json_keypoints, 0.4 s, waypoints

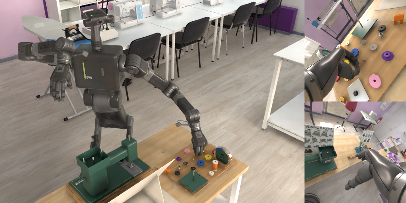R 503 10 535, 0 0 -100, 100 0 0, 96, tips 15 -12 123, 21 106 124, 4 106 125, -13 107 122, -28 104 102. L 259 647 37, 0 0 -100, -88 -48 0, 12, tips 15 -34 124, 24 -60 125, 7 -62 125, -10 -41 58, -21 -41 53. Base. Camera 1722 621 1280, -84 -14 -52, -16 99 -1
{"right": {"points": [503.4, 9.4, 654.9, 445.2, 9.6, 535.0, 561.2, 9.6, 534.8], "thumb": [15.0, -12.1, 123.1], "index": [21.1, 105.6, 124.2], "middle": [4.0, 106.3, 125.3], "ring": [-12.5, 106.7, 121.6], "little": [-28.1, 104.4, 102.2]}, "left": {"points": [259.1, 646.4, 157.5, 245.3, 638.8, 37.5, 273.4, 654.3, 37.5], "thumb": [15.1, -33.6, 123.8], "index": [23.7, -59.7, 125.2], "middle": [6.6, -61.8, 124.7], "ring": [-9.5, -40.9, 57.7], "little": [-21.3, -40.5, 52.6]}, "base": [0.0, 0.0, 0.000]}

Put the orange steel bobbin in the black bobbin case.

{"right": {"points": [503.5, 8.9, 654.9, 445.1, 9.2, 535.1, 561.1, 9.1, 534.7], "thumb": [14.9, -12.0, 123.1]}, "left": {"points": [286.2, 513.6, 225.2, 261.5, 508.0, 107.5, 280.4, 513.9, 104.9], "thumb": [16.9, -46.7, 119.8], "index": [22.7, -52.6, 123.1], "middle": [5.6, -56.8, 122.6], "ring": [-10.3, -43.0, 55.4], "little": [-21.3, -41.5, 51.6]}, "base": [-0.2, 0.0, 0.000]}
